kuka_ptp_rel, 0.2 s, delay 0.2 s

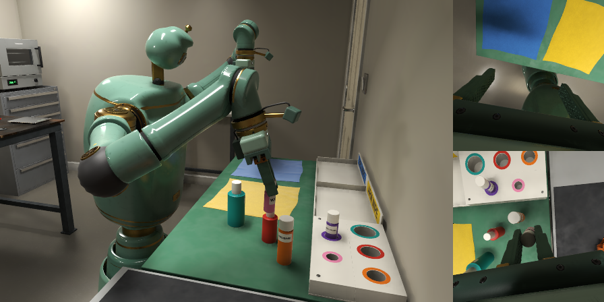R joints 92 64 -51 103 128 -128 72, 537 -374 1057, 34 4 -94, 14 -99 1, 22. L joints 144 52 -85 117 -103 142 -161, 347 221 1174, 0 0 -100, 0 -100 0, 110. Torso joints 241. Base. Camera 616 -1005 1316, -25 93 -28, 96 27 1

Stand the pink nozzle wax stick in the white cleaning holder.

R: PTP_REL {A1 0.28, A2 -7.61, A3 0.94, A4 -10.66, A5 -5.08, A6 0.85, A7 -8.61}
R: GRIP(11.8)
